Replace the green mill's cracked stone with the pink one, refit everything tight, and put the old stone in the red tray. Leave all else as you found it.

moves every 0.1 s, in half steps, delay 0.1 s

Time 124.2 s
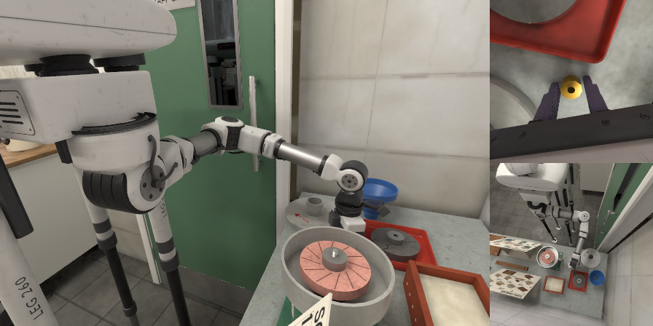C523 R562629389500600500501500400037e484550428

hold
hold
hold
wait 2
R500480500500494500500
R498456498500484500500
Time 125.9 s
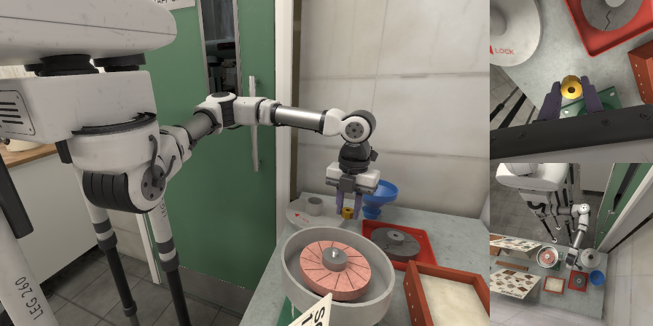C523 R560594384500600501589500454030e481529428

R485442470498390502500
R483446465500390502500
R481452459500390502500
R476460455500390500500e500476492
R474468449498390500500e504490494
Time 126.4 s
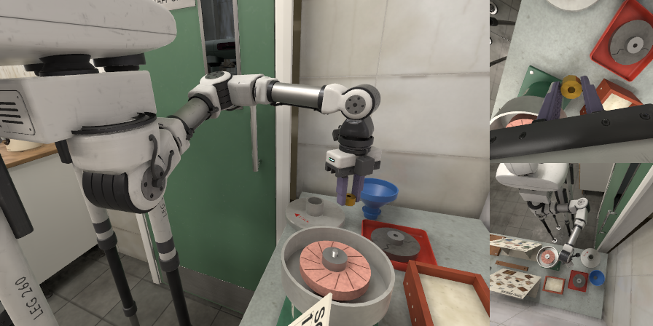C523 R555580376500600501587500549030e480517425

R472476447498388502500e508498496
R472484443500388502500e512490492
R472492441500390502500e514498494
R470498441500390500500e516494489
R470500441500390500500e518500491
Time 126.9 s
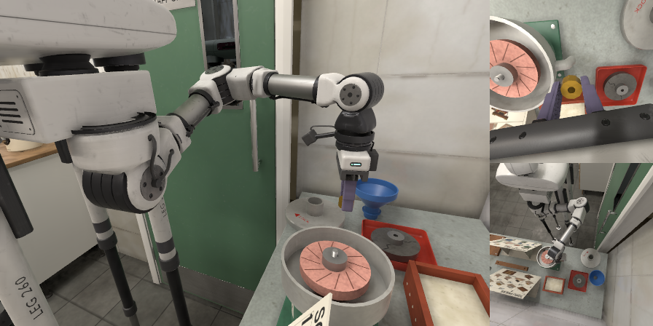C523 R548576361500600500507500600030e483515423

R470500441500390500500e518486485
R470500441498388502500e524494485
R470500441498388502500e524494485
R472502441500390502500e534512487
R472504445500394502500e538522487
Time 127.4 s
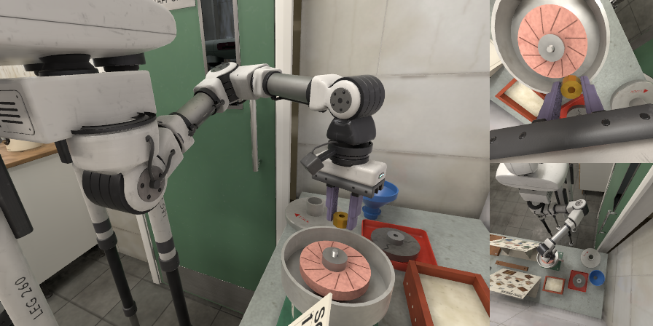C523 R540576346500600500420500560030e489514419

R474506449500404502500e530504485
R481510463500428500500e515484483
R489510476500452500500e508482488
R496506490500476500500
R498502498
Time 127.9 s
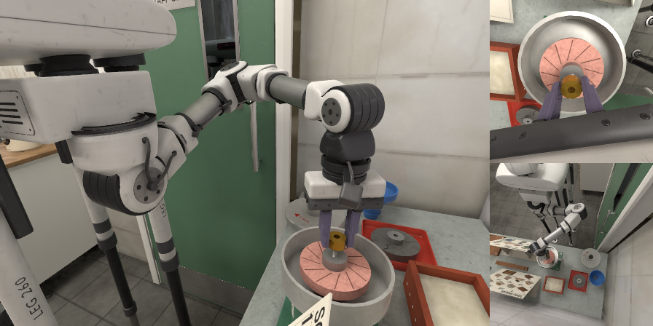C523 R535578336500600500400500499030e494513416

hold
hold
hold
R502502500
R502506500
R500508500
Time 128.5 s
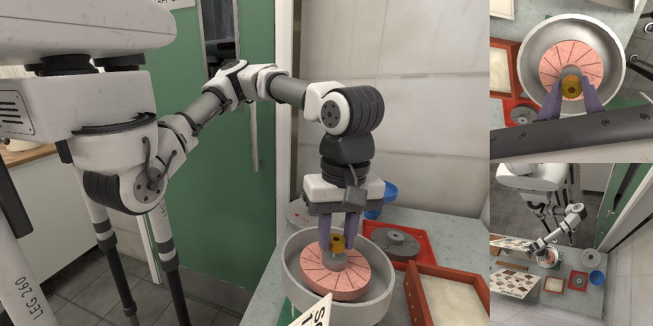C523 R535578336500600500400500498030e494513416

R500510500
R500510500
R500508500
R500506500
R500506500
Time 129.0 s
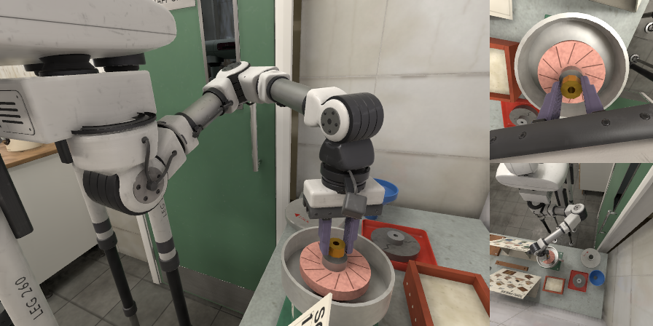C523 R535581336500600500400500498030e494514416

R500506500
R500504500
R502504500
R500500500
hold
hold
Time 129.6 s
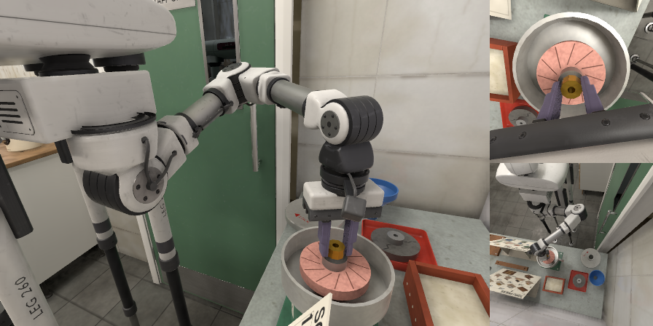C523 R535582336500600500400500498030e494514416

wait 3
R502500500500546500500
R500500500498592500500
R500500500498614498500
R500500500500616498500
R500500500500618498500
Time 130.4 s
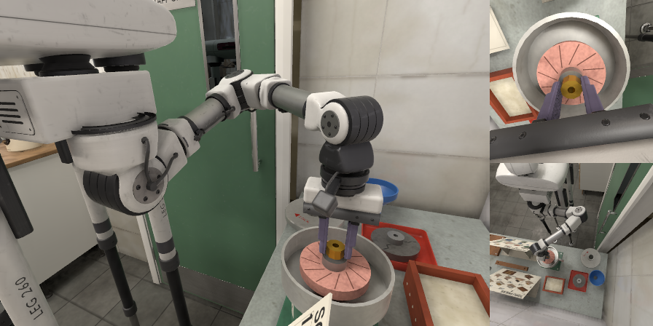C523 R535582336500600500417500556030e496521417

R502500500498618498500e512546504
R502500500498616498500
R502500500498616498500
R502500500498616498500
R500500500498616498500
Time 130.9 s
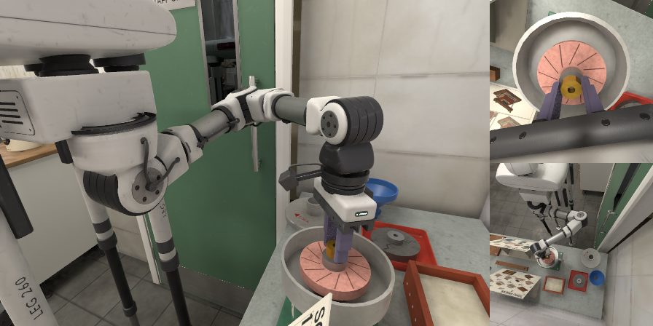C523 R535582336500600501508499600030e499531418

R500502500498616498500
R500502500498618500500
R500502498498618500500e502504498
R500502498498616500500
R500502500498616500500
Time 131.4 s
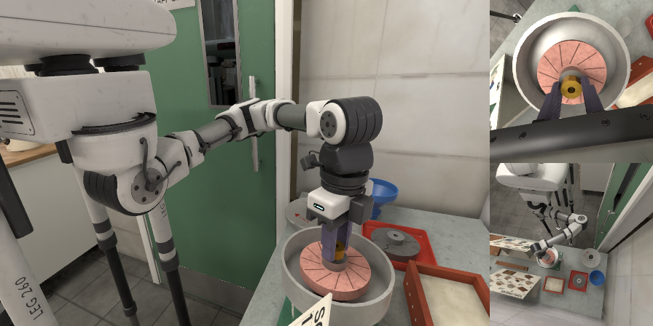C523 R535582336500600501590499543030e500535418

R500502500498618500500e500502498
R500502500498618500500e496488500
R500502498498616500500
R500502498500616500500
R500502498498616498500e498498500
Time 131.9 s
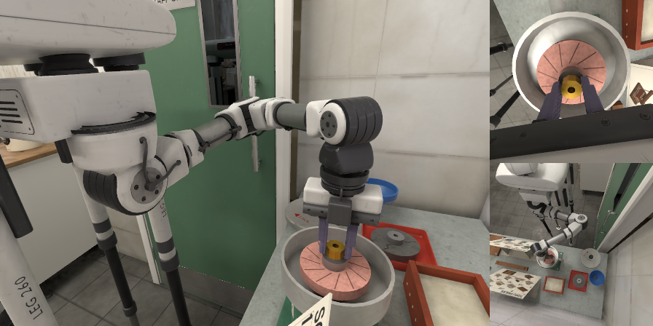C523 R535582336500600500583500444030e501537418

R500502500498618498500e494492502
R500502500500618498500
R500502500500616498500e500504500
R500502498498608498500e496488500
R500502500498570498500
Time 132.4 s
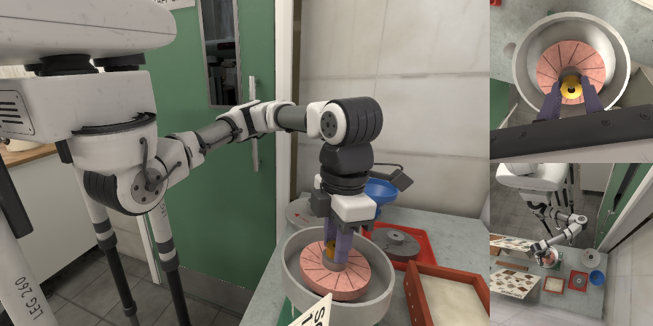C523 R535582336500600500493500400030e500536418

R500502500500528500500
R500502500500506500500
hold
hold
R500500500
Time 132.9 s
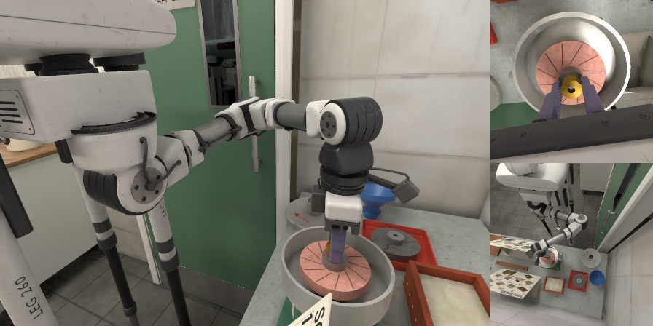C523 R535582336500600500471500404030e500535418

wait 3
R500500500500500500514
R500500500500500500512
hold
hold
R500500500500496500500
R500500500500462500500
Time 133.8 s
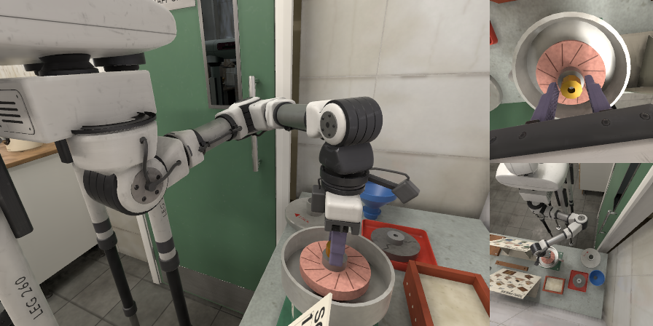C523 R535582336500600500472500404042e500535418

R500502500500418500500
R500502500500390500500
R500500500500384502500
R500500500498384502500
R500500500500384500500
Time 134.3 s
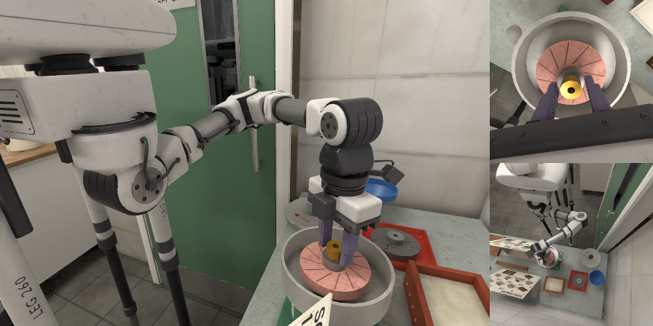C523 R535582336500600500557500418042e498528418

R500498500500384500500
R500498500500382500500
R500500500500382500500
R500500500500384502500
R500500500500384502500e492472494
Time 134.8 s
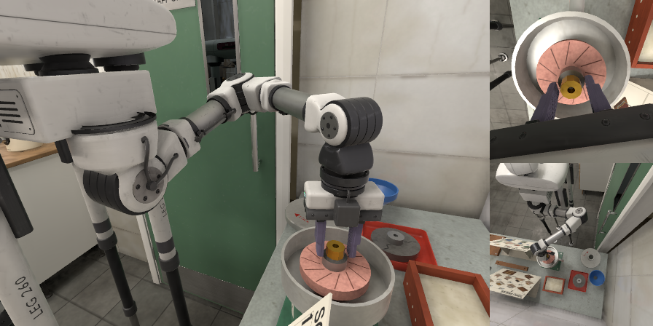C523 R535582336500600500600500509042e496518417

R500500500500384500500e496492500
R500500500500384500500e496492500
R500500500500384500500e502508502
R500500500500382500500
R500500498500384500500e502508502
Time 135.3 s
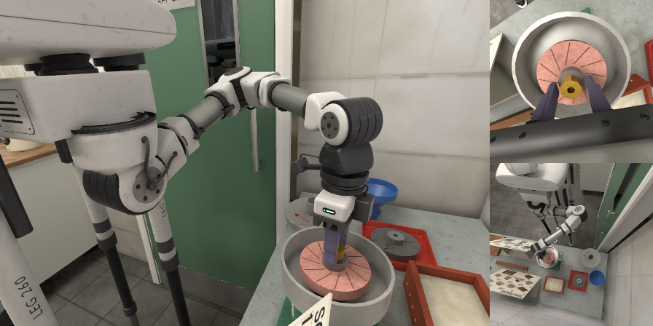C523 R535582336500600500542500591042e495517417

R500500500500384502500e502504500
R500500500500384502500e502502500
R500500500500382500500e500500500
R500500500500384500500
R500500500500384502500e500500500
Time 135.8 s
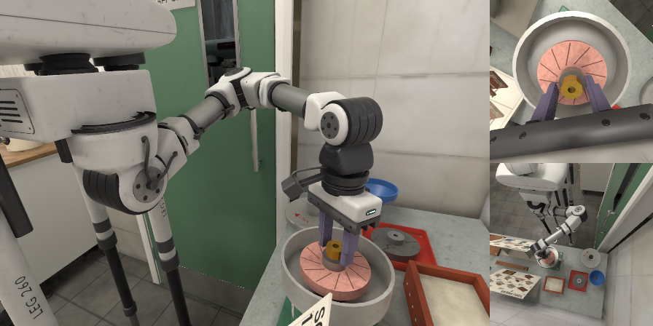C523 R535582336500600500443500582042e495516417

R500500500500384502500e500500500
R500500500500382500500
R500500500502386500500e490462490
R500500500502422500500
R500500500500466502500
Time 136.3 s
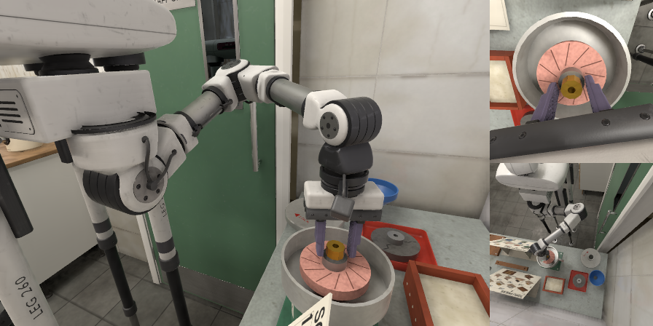C523 R535582336500600500400500501042e494511415

hold
hold
R500500500500500500460
R500500500500500500460
R500500500500500500460
hold
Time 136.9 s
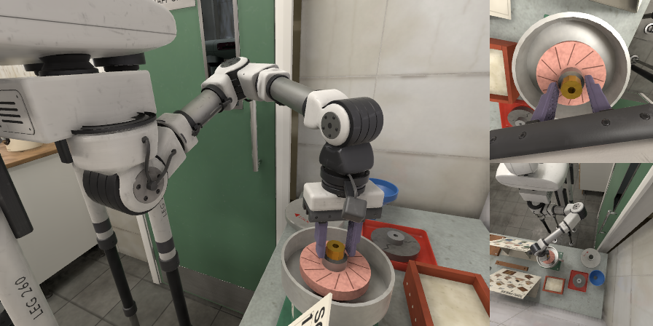C523 R535582336500600500400500497034e493511415

R500500500500500498466
hold
R500500500500504500500
R500500500500538500500
R500500500500582500500
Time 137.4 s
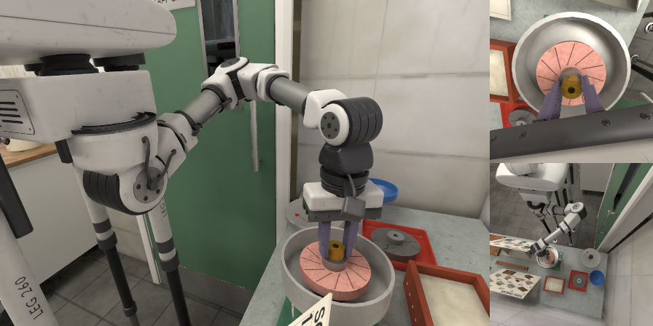C523 R535582336500600500400500507030e494512415

R500500500500608500500
R500500500500616498500
R500500500500618498500
R500500500498616498500e512550508
R500500500498616498500
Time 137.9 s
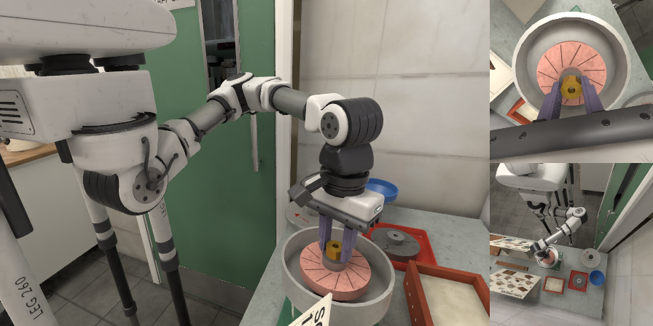C523 R535582336500600500453499588030e497523418

R500500500498616498500
R500500500498618500500
R500500500498618500500
R500500500498616498500
R500500500498616500500
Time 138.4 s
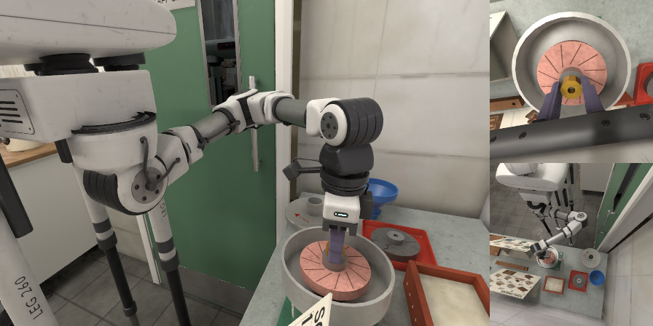C523 R535582336500600501553499585030e499532418

R500500500498616500500
R500500500498618500500
R500500500498618500500e500500498
R500500500498616500500
R500500500498616500500
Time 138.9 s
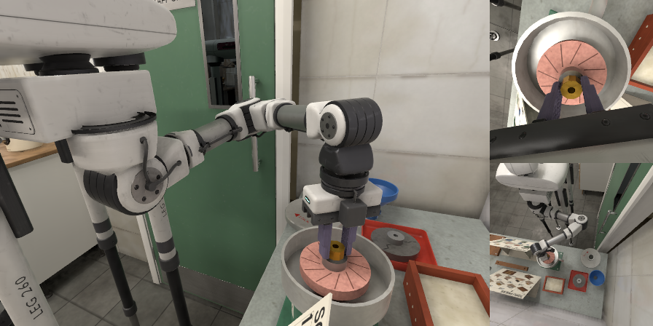C523 R535582336500600501600500506030e500536418

R500500500498616500500e502508498
R500500500498616500500e496486500
R500500500498616500500
R500500500500618500500
R500500500500618498500e498492500
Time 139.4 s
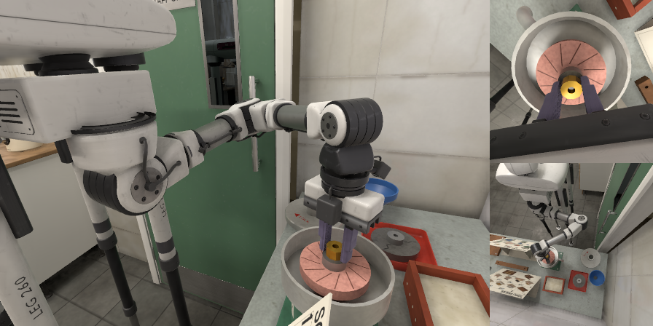C523 R535582336500600500547501412030e501538418

R500500500498616498500
R500500500498614498500
R500500500498580500500
R500500500498534500500
hold
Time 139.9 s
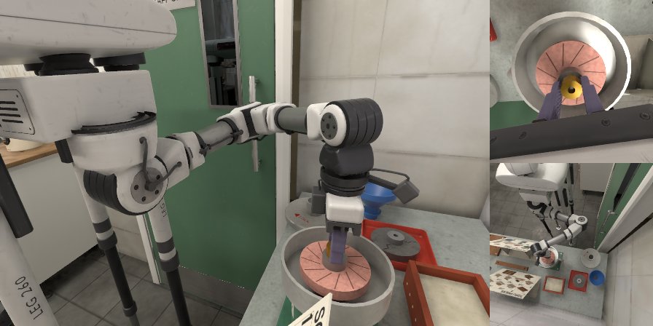C523 R535582336500600500472500404030e501539418

hold
R500500500500500500515
R500500500500500500512
hold
R500500500498500500500
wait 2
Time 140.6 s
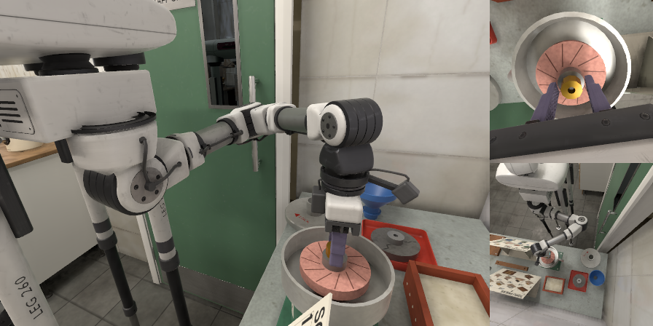C523 R535582336500600500472500404042e501539418

R500500500500484500500
R500500500500440500500
R500500500500402500500
R500500500500386502500
R500500500500384502500
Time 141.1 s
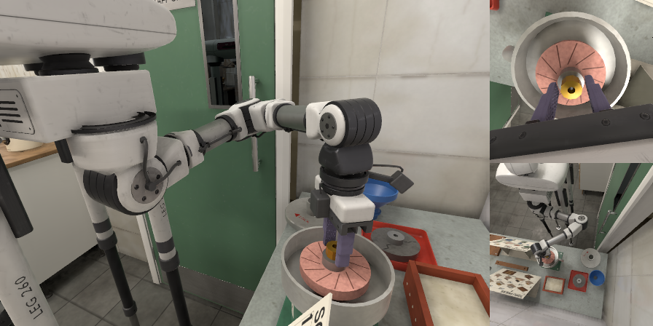C523 R535582336500600500529500404042e500535418

R500500500500384500500
R498500500500384500500e490458496
R500500500500382502500
R500500500500382502500
R500500500500384500500
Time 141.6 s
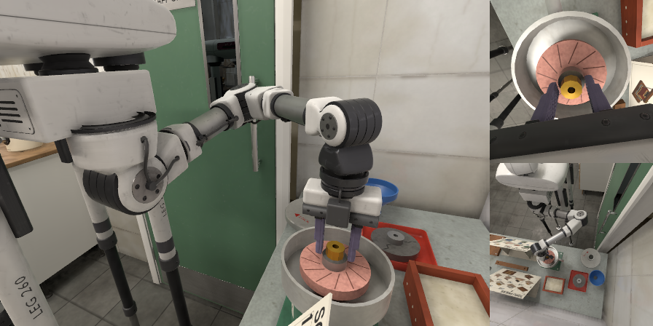C523 R535582336500600500598500478042e497525418

R500500500500384500500
R500498500500384500500
R500500500500384502500e492468492
R500500500500384500500e498494498
R500500500500382500500
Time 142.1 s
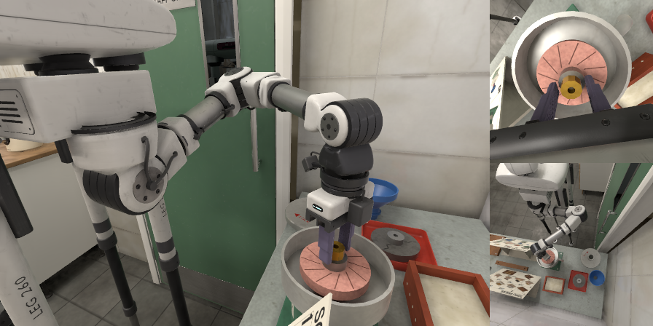C523 R535582336500600500568500573042e495517417

R500500500500382500500e500498500
R500500500500384502500e502502500
R500500498500384500500e500500500
R500500500500384500500e500504500
R500498500500384500500e498496498
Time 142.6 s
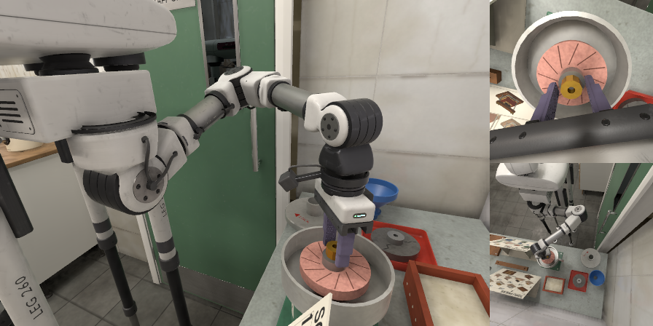C523 R535582336500600500470500596042e495517417

R500500500500384502500e502506502
R500500500500382502500e500498500
R500500500500384500500
R500500500500384500500e498492496
R500500500500400500500e502506500
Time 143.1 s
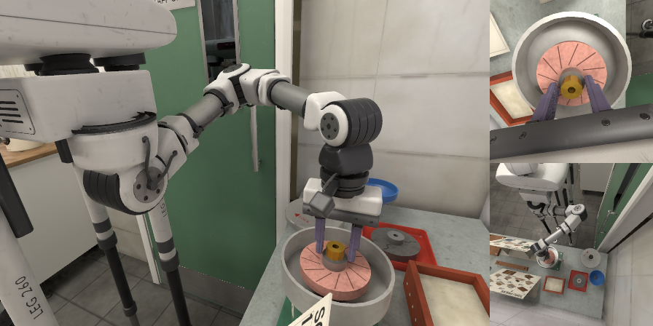C523 R535582336500600500403500522042e494515416

R502500500500444502500
R500500500500482500500
R498500500500498500500
hold
R502500500500500500460
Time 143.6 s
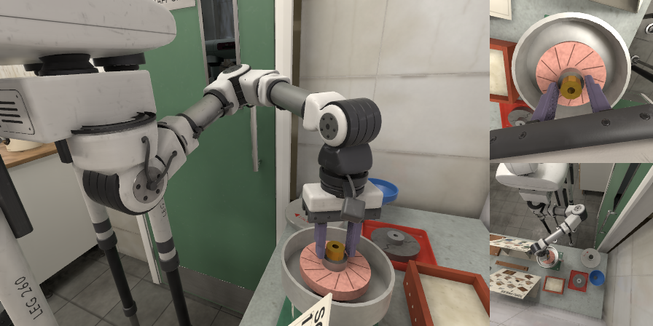C523 R535582336500600500400500497042e494515416

R502500500500500500460
R500500500500500500460
hold
R500500500500500500465
hold
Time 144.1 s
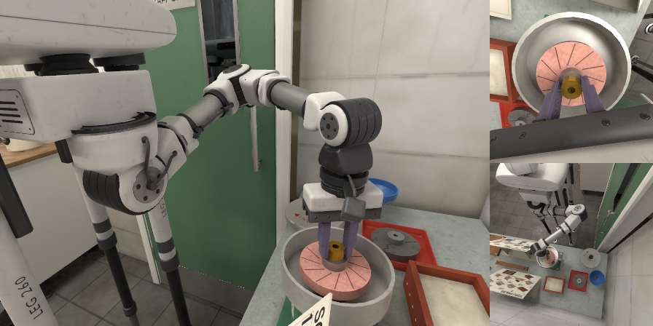C523 R535582336500600500400500497030e494515416

R500500500500518500500
R500500500500560500500
R500500500500598500500
R500500500500614498500
R500500500500616498500
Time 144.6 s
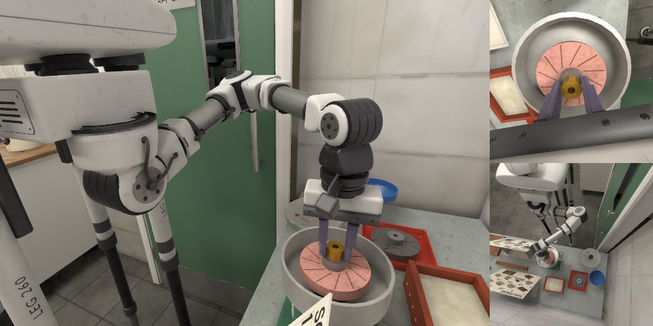C523 R535582336500600500415500553030e496521417

R500500500500618498500e512544506
R500500500500618498500
R500500500498616498500
R500500500498616498500
R500500500498616498500
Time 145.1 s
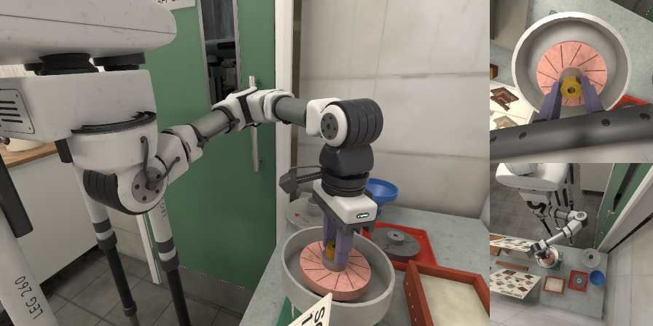C523 R535582336500600501504499600030e499530418

R500500500498616498500
R500500500498618500500
R500500500498618500500
R500500500498616500500e500506500
R500500500498616500500e498498500
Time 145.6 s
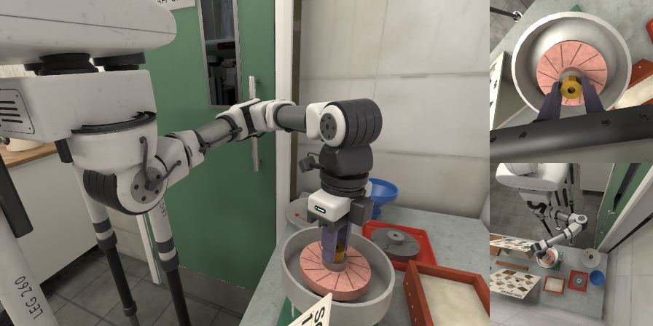C523 R535582336500600501588499547030e500536418

R500500500498616500500
R500500500498618500500e500506500
R500500500498618500500e496492502
R500500500498616500500
R500500500500616500500
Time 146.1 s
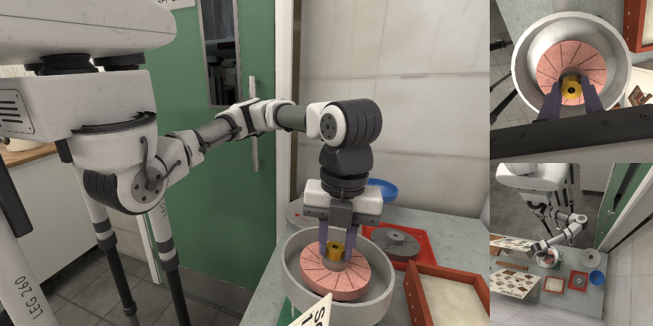C523 R535582336500600500585500447030e500537418

R500500500500616500500e500498500
R500500500498618500500e496486500
R500500500498618498500
R500500500498616498500e500516502
R500500500498598498500e496490500
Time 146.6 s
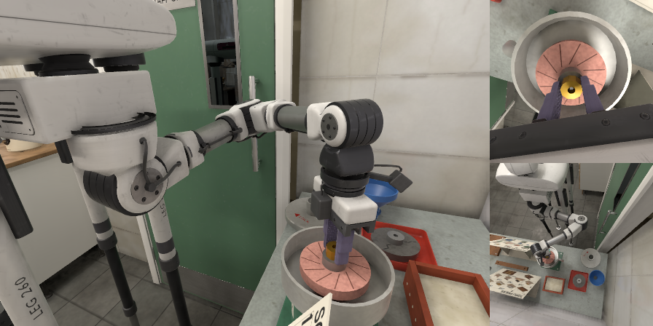C523 R535583336500600500496500400030e501538418

R500500500498556500500
R500500500498520500500
hold
hold
R500500500498500500514
R500500500498500500512
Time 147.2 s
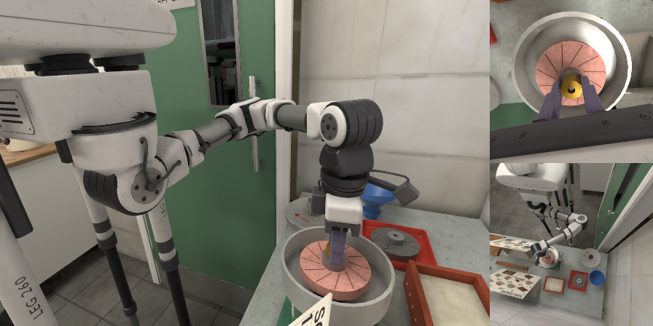C523 R535583336500600500471500404030e500536418

hold
hold
R498500500500482500500
R500500500500438500500
R500500500500402500500
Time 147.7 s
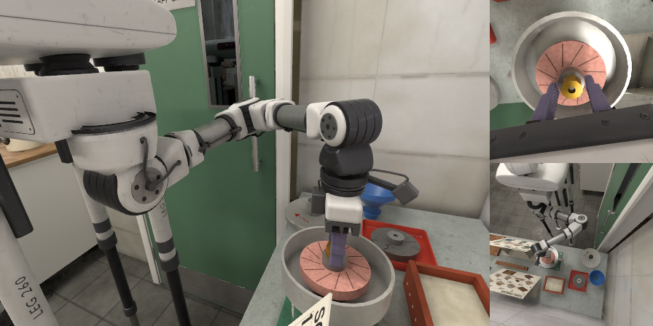C523 R535583336500600500481500402042e500535418

R500500500500386502500
R500500498500384502500
R500500500500384500500
R500500500500384500500
R500500500500382502500e488456496
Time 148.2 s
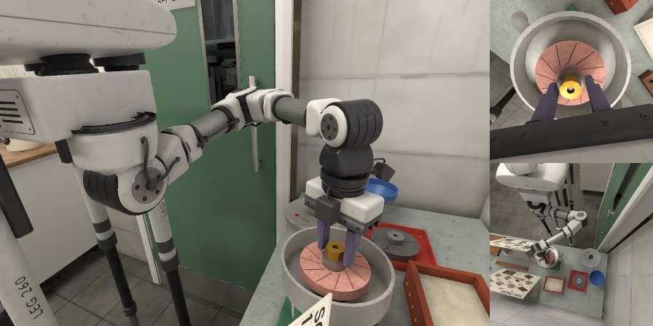C523 R535583336500600500573500432042e497526418

R500500500500382502500
R500500500500384500500
R500500500500384500500e490468494
R500498500500384500500e498494500
R500498500500384500500
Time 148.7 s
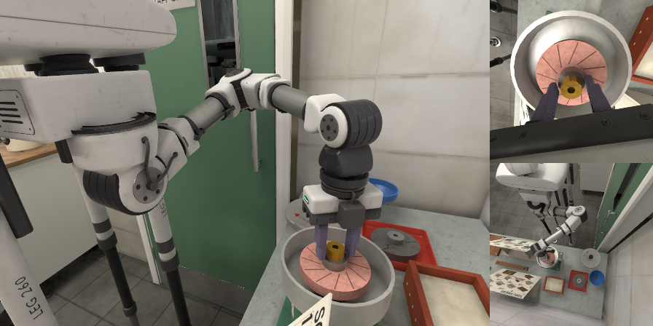C523 R535583336500600500596500530042e495517417

R500500500500384502500e500498500
R500500500500384502500e500502500
R500500498500384500500e500500500
R500500500500382500500e500504502
R500500500500382500500e498496500
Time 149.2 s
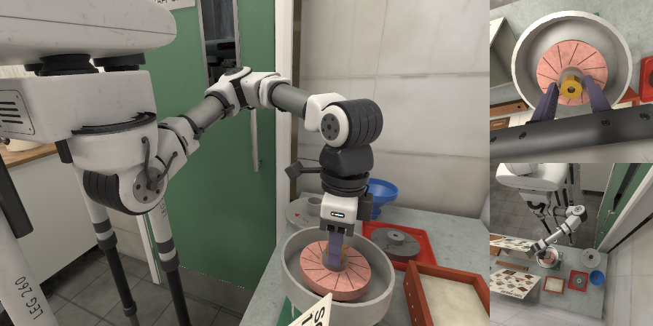C523 R535583336500600500522500597042e495517417

R500500500500400502500e500500500
R500500500500444500500
R500500500500482500500
hold
hold
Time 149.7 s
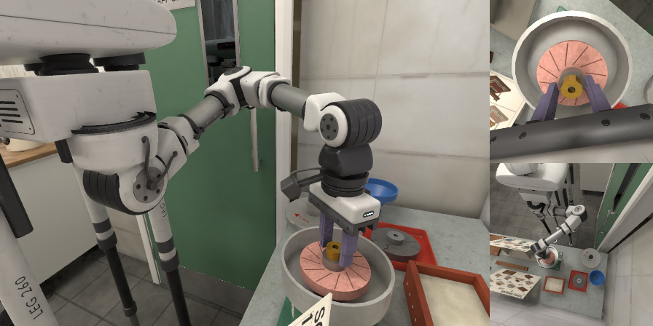C523 R535583336500600500466500594042e495516417

R500500500500500500460
R500500500500500500460
R500500500500500500460
R500500500500502500460
hold
R500500500500500500500
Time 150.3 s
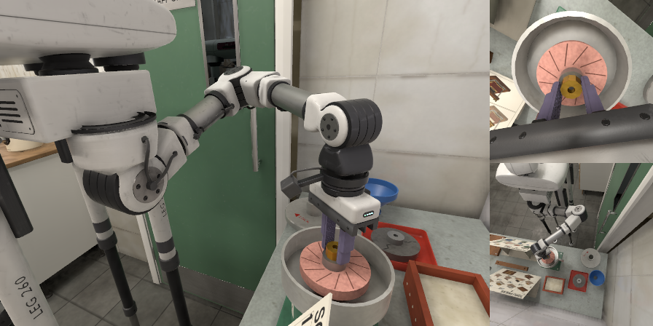C523 R535583336500600500467500594030e495516417

R500500500500516500500
R500500500500560500500
R500500500500598500500
R500500500500614498500
R500502500500616498500
